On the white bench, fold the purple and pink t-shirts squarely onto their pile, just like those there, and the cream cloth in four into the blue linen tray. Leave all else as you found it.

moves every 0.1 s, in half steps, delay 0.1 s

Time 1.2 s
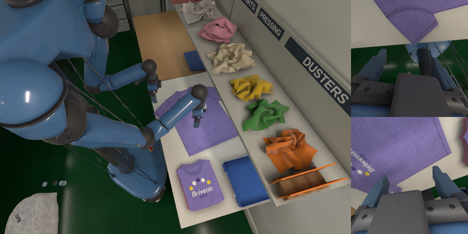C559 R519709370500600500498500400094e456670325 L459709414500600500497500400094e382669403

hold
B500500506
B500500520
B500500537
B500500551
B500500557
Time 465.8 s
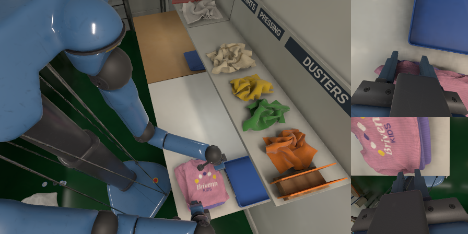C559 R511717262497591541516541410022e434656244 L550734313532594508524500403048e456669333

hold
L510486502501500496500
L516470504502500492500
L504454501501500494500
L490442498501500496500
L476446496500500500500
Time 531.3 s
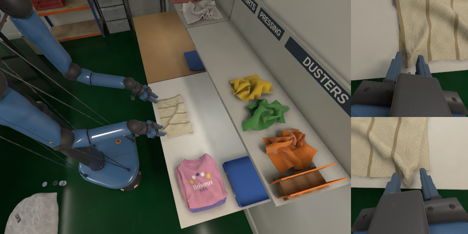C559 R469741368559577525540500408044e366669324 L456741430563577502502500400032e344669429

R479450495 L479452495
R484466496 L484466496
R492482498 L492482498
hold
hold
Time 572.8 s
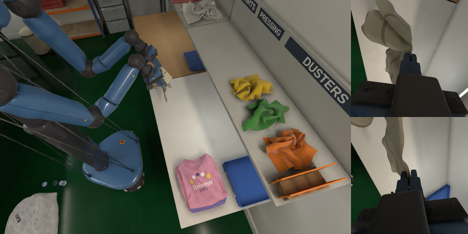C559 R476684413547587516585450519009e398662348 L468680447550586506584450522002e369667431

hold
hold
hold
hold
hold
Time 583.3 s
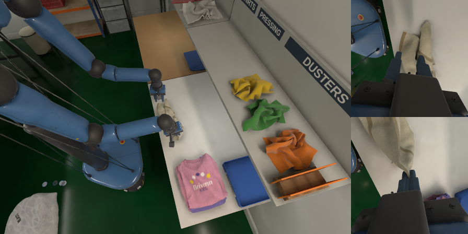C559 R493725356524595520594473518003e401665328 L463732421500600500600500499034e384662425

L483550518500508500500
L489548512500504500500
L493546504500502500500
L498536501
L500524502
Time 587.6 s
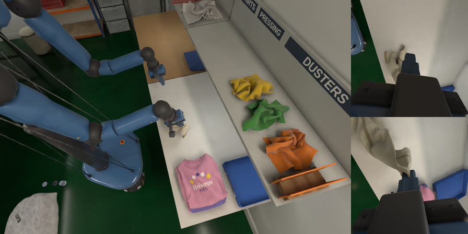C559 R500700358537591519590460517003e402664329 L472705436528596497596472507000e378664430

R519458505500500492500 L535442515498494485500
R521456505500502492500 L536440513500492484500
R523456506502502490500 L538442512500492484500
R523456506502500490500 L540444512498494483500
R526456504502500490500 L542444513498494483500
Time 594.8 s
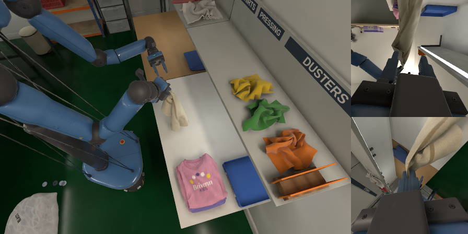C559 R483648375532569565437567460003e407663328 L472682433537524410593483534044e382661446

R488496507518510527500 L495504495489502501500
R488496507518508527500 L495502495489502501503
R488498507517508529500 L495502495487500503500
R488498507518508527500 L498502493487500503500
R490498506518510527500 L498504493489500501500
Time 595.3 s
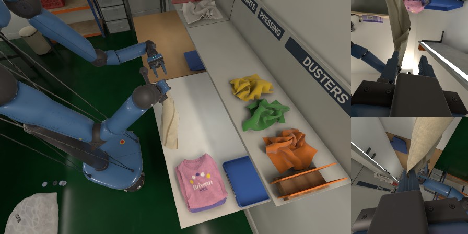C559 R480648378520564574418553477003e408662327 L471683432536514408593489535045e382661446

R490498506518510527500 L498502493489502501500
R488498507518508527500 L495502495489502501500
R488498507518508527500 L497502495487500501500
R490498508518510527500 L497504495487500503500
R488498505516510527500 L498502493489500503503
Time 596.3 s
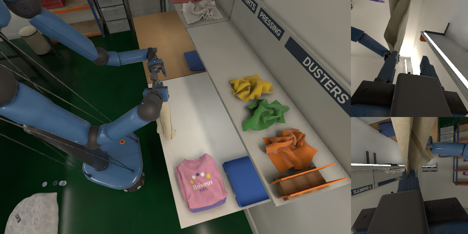C559 R475647381508544589401512503003e403664324 L470685429534497406594499534050e384659447

hold
R500500500502500500500
hold
R500500500500500500500
hold
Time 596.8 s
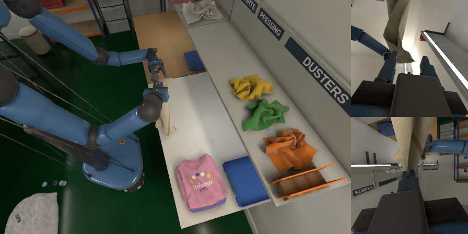C559 R475648381508543590401511503003e403664324 L470685429534496406594500534050e384659447

R498498500
hold
hold
hold
hold
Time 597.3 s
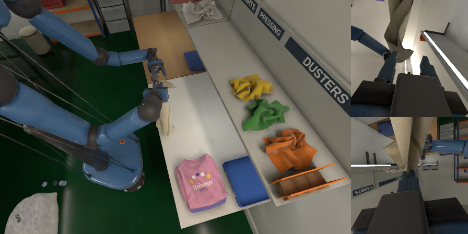C559 R475648381508544590401511503003e403664324 L470685429534496406594500534050e384659447

hold
hold
hold
hold
hold
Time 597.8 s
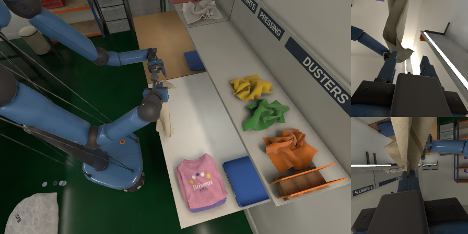C559 R475648381508544590401511503003e403664324 L470685429534496406594500534050e384659447

hold
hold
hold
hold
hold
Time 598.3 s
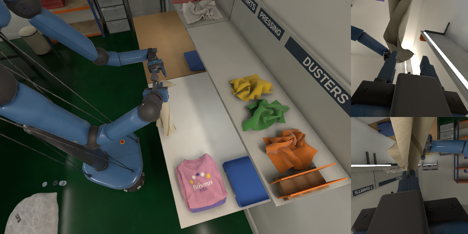C559 R475648381508544590401511503003e403664324 L470685429534496406594500534050e384659447

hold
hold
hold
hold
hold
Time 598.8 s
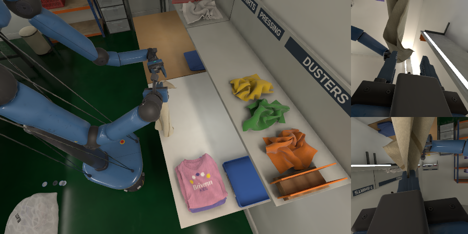C559 R475648381508544590401511503003e403664324 L470685429534496406594500534050e384659447

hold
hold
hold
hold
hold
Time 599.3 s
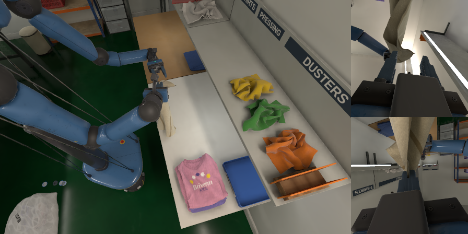C559 R475648381508544590401511503003e403664324 L470685429534496406594500534050e384659447

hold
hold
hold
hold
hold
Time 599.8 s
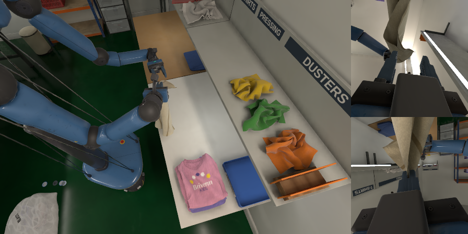C559 R475648381508544590401511503003e403664324 L470685429534496406594500534050e384659447

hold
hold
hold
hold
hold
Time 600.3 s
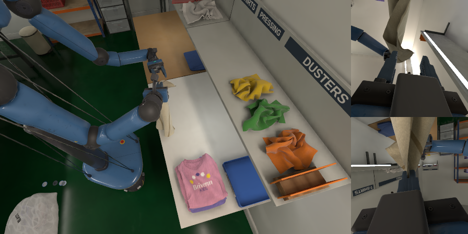C559 R475648381508544590401511503003e403664324 L470685429534496406594500534050e384659447

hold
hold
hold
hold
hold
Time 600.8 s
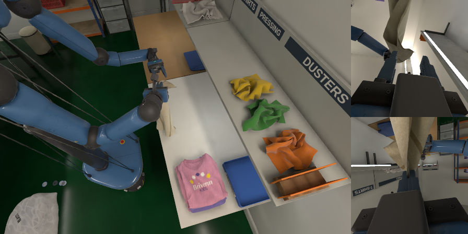C559 R475648381508544590401511503003e403664324 L470685429534496406594500534050e384659447

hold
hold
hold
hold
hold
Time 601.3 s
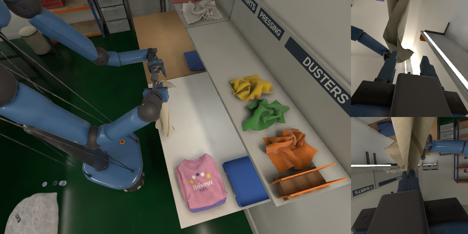C559 R475648381508544590401511503003e403664324 L470685429534496406594500534050e384659447

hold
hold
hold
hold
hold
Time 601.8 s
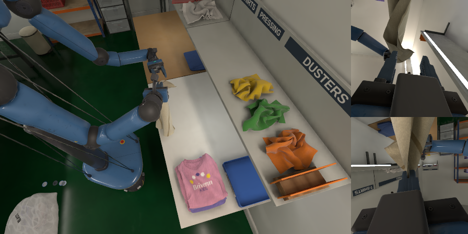C559 R475648381508544590401511503003e403664324 L470685429534496406594500534050e384659447

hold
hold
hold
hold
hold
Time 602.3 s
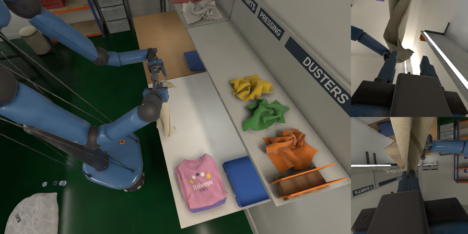C559 R475648381508544590401511503003e403664324 L470685429534496406594500534050e384659447

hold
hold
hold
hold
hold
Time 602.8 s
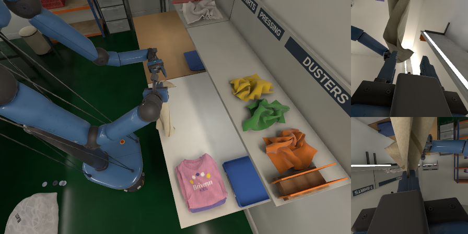C559 R475648381508544590401511503003e403664324 L470685429534496406594500534050e384659447

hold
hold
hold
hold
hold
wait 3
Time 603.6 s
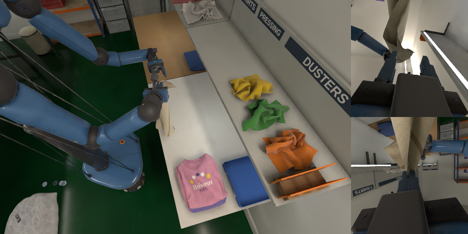C559 R475648381508544590401511503003e403664324 L470685429534496406594500534050e384659447

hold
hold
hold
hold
R500500500495502497500 L499500498
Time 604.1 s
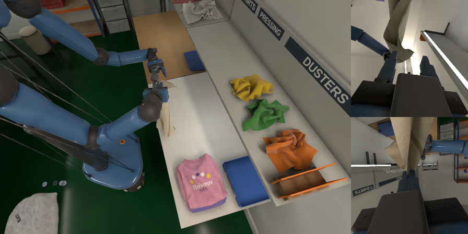C559 R475648381508544590401511503003e403664324 L470685429534496406594500534050e384659447

R500498500490504491500
R498498500484506488500 L499498496498500500500
R498500500481506485500 L500498494497500497500
R498500500480506483500 L498498493497500497500
R498500500478508482500 L500498494496500499500
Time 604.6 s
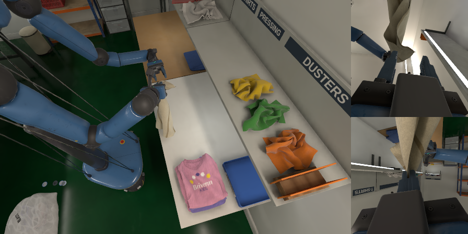C559 R475648381516554583402522505003e402665325 L470685428534494406594499534050e384660447

R498498501478508482500 L500500494
R498498500480508483500 L500498494498500500503
R498500500480508483500 L498498493496500499500
R498500500480506483500 L498498493
R498498500479506484500 L500500494498500500500
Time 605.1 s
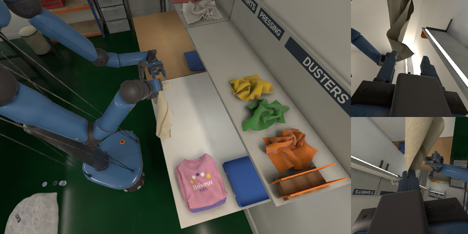C559 R475648381531565570407537507003e400665328 L469685426534492406594500534052e384660446

R500498500477508484500 L500498494496500499500
R500500500478508482500 L499498496
R498500500480506483500 L499498496499500498500
R498500500480508483500 L500498494497500497500
R498498500478508482500 L500498494
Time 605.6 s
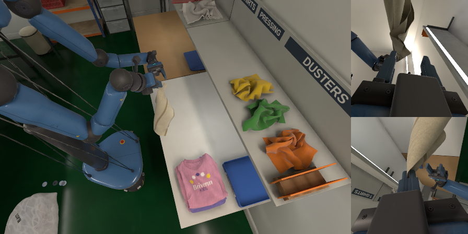C559 R474648381547572551416554502003e398665331 L469684424534489407594500534053e384660445

R498498500478506482500 L500498494498500500500
R498500500480506483500 L498498493496500499500
R498500500480508483500 L498498493
R498500500478508482500 L500498494498500500503
R498500500480508483500 L500498494496500499500
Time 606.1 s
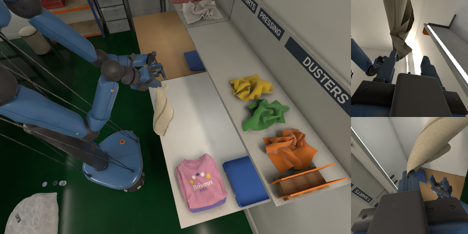C559 R474647381563571532426567495003e394666334 L469684423534486407594500534053e384660444

R500498502480508483500 L500500494
R500500500479506484500 L499500496499500498500
R498500500483506487500 L499498496
R498498500488504489500 L499498496498500500500
R500498500492502492500
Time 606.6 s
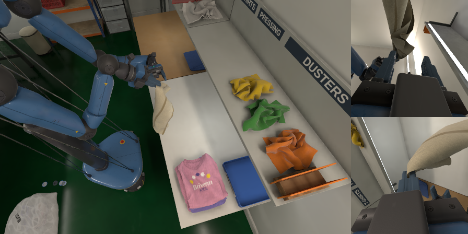C559 R474647381574566515435575486003e390667335 L469684421534483407594499534056e384660444

R500500500495502495500
hold
hold
hold
hold
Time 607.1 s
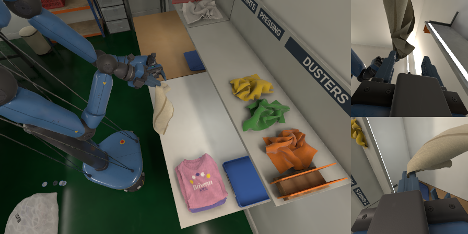C559 R474647381576564512438577485003e388667335 L469684421534483407594500534056e384660444

hold
hold
hold
hold
hold
hold
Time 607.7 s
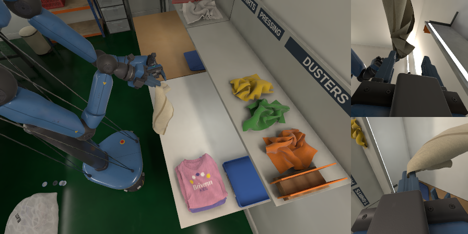C559 R474647381576564512438577485003e388667335 L469684421534483407594500534056e384660444

hold
hold
hold
hold
hold
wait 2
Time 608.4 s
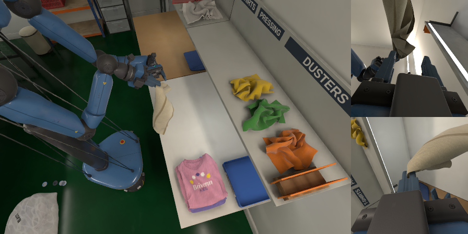C559 R474647381576564512438577485003e388667335 L469684421534483407594500534056e384660444

hold
hold
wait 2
R498510508499496504500 L492506506500498500500
R496522517496494509500 L486516515502496500497
R492534525495490513500 L477526525502492500500
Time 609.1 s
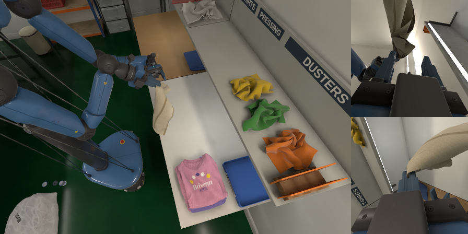C559 R474649382574566513436575483003e389667335 L468685422535483408594500535056e383661444

R489542534494486515500 L472532530503490503500
R489546536494486515500 L469536532503490503500
R489546534496486517500 L470536530504490501497
R490546533494486517500 L471538526504490501500
R490546533494486515500 L474538522504490501500
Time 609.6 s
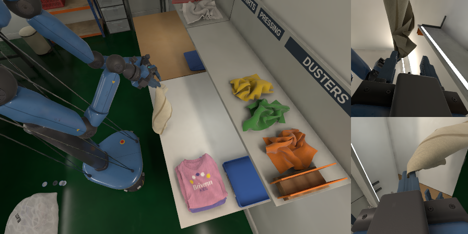C559 R471660390563576517429565472003e390666337 L461693430543486411590500543050e377663445

R487546534494486515500 L474538520503492503500
R486546532492486515500 L474538520503492503500
R484546531492486515500 L475540518504490501500
R482546533494486517500 L475540518504490501500
R482544533492486515500 L475540517503492503500
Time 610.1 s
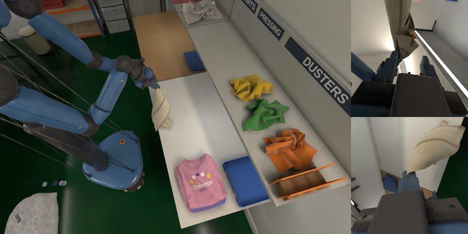C559 R468675400547586519425551457003e392665340 L453705436552490415585500552050e373664446

R484544531492486515500 L476542515503492503500
R482544533494486515500 L476542515503490503500
R482542533492486515500 L476542513503490503500
R481540534492486515500 L474542512504488501500
R479538534492488515500 L474542512504488501500
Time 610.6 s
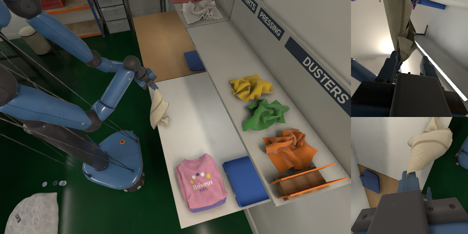C559 R463687410532593517425536444003e395664344 L446717441560494420580500560050e372663448

R480534532493488513500 L475540508501490502500
R483530529495490511500 L480536507501492502500
R486522523496492509500 L484528504501494502500
R490516516497494505500 L489518503501496502500
R496506509 L494510500502498500500e512490519
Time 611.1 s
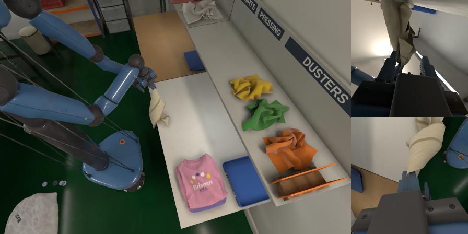C559 R458696418520597514428525435003e398662350 L441727443566496425575500567050e374661455

R498500501 Le508494510
hold
R498500500500500502500
R500498500
hold
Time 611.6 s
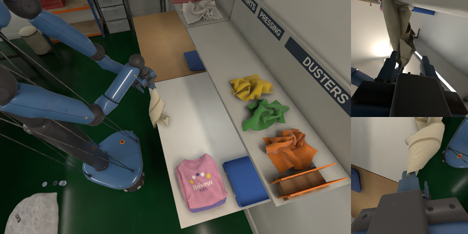C559 R458696419519597514428524435003e398661350 L440728443567496426574500567050e376659458

hold
R500500500
hold
hold
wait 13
Le492506492
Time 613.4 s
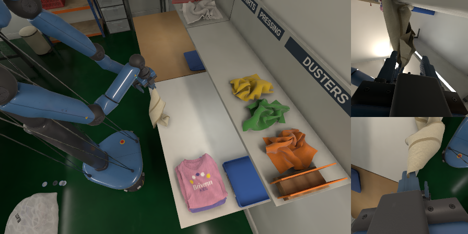C559 R458696419519597514428524435003e398661351 L440728443567496426574500567050e376659458

Le479518476
Le473524468
Le475526469
Le476526471
Re501512502 Le476526471
